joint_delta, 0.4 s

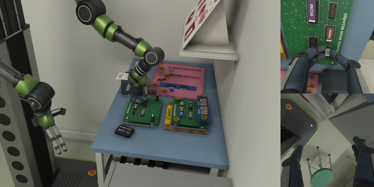R joints 1 -37 91 20 -71 31, 147 -205 783, 26 -13 -96, 70 -65 28, 126, tips 0 -75 146, 12 74 147, -12 74 147. L joints -18 15 55 12 -109 17, 434 88 843, 0 0 -100, -100 0 0, 8, tips 0 14 145, 12 -11 146, -12 -12 146. Torso joints 827. Base. Camera 601 -958 1503, -13 85 -51, 99 16 2

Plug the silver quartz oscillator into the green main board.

Ri500500500m500500500 L502501498502498496501t500502500i500500500m500499500 B500500500
